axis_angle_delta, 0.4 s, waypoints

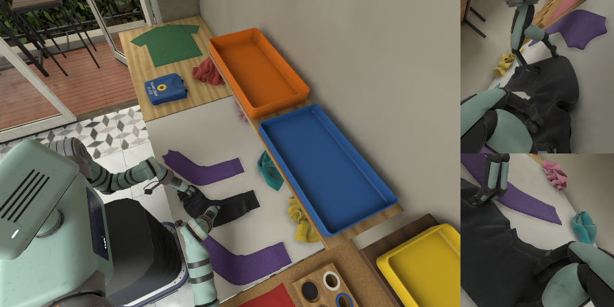R 429 -49 802, 0 0 -100, 82 58 0, 40, tips 13 13 104, 18 66 105, 4 66 105. L 365 94 800, 8 -7 -99, -79 61 -11, 24, tips 13 -21 104, 18 -57 105, 3 -59 105. Base. Camera 403 -276 1696, 21 46 -86, 91 -40 1

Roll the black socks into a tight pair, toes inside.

right position: 0.0 -0.1 -0.9; rotation: 0.01 -0.64 -0.77 0.1; gripper: 4.0; thumb: 0.0 0.0 0.0; index: 0.1 0.0 0.0; middle: 0.0 0.0 0.0
left position: 0.0 0.0 -0.6; rotation: -0.90 -0.25 -0.36 0.1; gripper: 2.8; thumb: 0.0 0.3 0.1; index: 0.0 -0.2 0.0; middle: 0.0 -0.1 0.1
base: 0.0 0.0 0.0
